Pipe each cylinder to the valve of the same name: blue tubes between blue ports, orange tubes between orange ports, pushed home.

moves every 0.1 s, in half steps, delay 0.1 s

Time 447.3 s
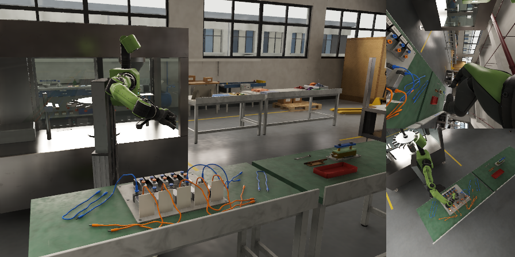C515 R490597618582557509497489599008t517530606i518564608m506543574r490540566e408552644

hold
hold
hold
hold
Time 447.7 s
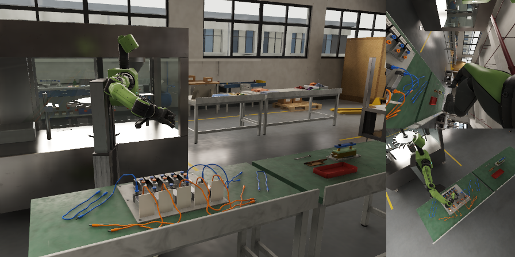C515 R484595618583555508498489599008t517530606i518564608m506543574r490540566e407552644

hold
hold
hold
hold
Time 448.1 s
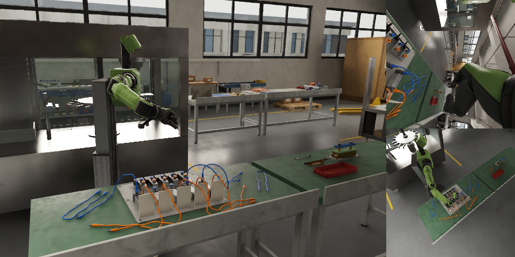C515 R486595618583556508497489599008t517530606i518564608m506543574r490540566e408552644

R499502502
R494512504506500507500
R480522506511500514500
R462532507517502521500
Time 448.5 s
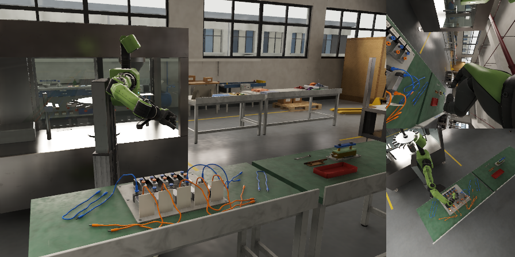C515 R485597618581558510498486599008t517530606i518564608m506543574r490540566e407553644

R448538509522502525500
R444542512523502528500
R447542511523504528500
R447542511523504528500
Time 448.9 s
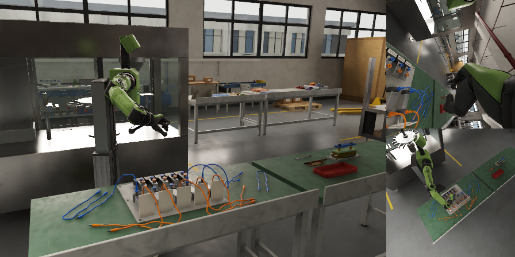C515 R472607621567571521505468595008t517530606i518564608m506543574r490540566e405557644

R444542512522504529500
R441540513522506529500
R440540513522506529500
R440540513522508529500
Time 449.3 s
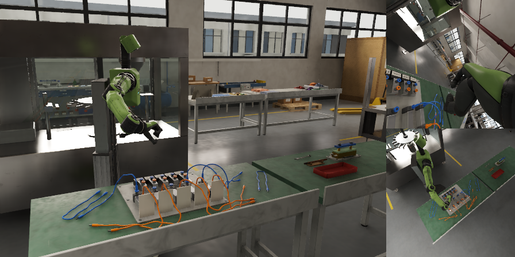C515 R460616624554579530515456588008t517530606i518564608m506543574r490540566e403561644

R440540513520508529500
R440540513520510529500
R438540512520510529500
R438538512518512528500
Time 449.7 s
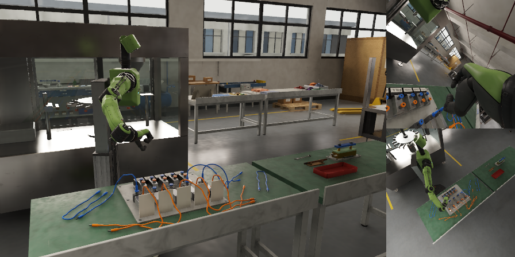C515 R446625627538583540532447579008t517530606i518564608m506543574r490540566e398566644

R438538512517512530500
R435540513517514530500
R435540513516516529500
R433540512514516528500
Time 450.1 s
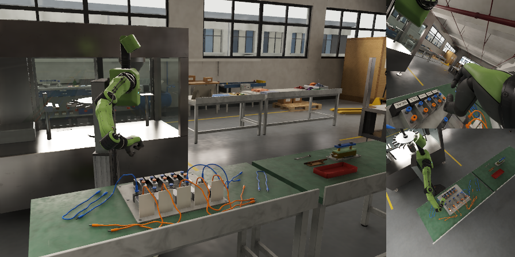C515 R429635630523584549554447565008t517530606i518564608m506543574r490540566e390571645

R431540513514518528500
R431542513514520528500
R433544514512522527500
R433544514509522524500
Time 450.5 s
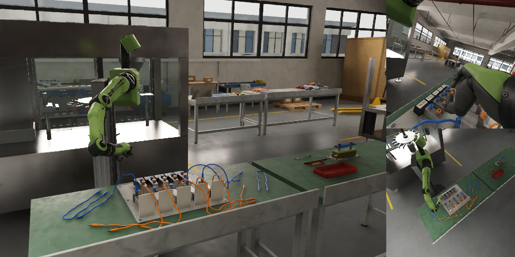C515 R416643633515583554571453552008t517530606i518564608m506543574r490540566e384574647

R431544513506524525500
R431548513506526525500
R435550513505528524500
R437552514501528522500
